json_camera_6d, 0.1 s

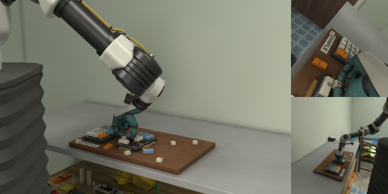R -74 143 1329, 0 97 23, -82 -13 56, 5, tips 17 29 106, 18 56 108, 7 43 72, -10 40 65, -21 39 58. Base. Camera 485, -1 -97 -22
{"arm": {"position": [-0.074, 0.143, 1.329], "rotation": [-0.577, 0.184, -0.796, -0.817, -0.133, 0.562], "gripper": 0.005, "thumb": [0.017, 0.029, 0.106], "index": [0.018, 0.056, 0.108], "middle": [0.007, 0.043, 0.072], "ring": [-0.010, 0.040, 0.065], "little": [-0.021, 0.039, 0.058]}, "base": [0.000, 0.000, 0.000]}

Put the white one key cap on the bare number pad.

{"arm": {"position": [-0.074, 0.147, 1.330], "rotation": [-0.576, 0.185, -0.796, -0.817, -0.132, 0.561], "gripper": 0.004, "thumb": [0.017, 0.030, 0.106], "index": [0.019, 0.055, 0.107], "middle": [0.006, 0.043, 0.072], "ring": [-0.010, 0.040, 0.064], "little": [-0.021, 0.039, 0.058]}, "base": [0.000, 0.000, 0.000]}
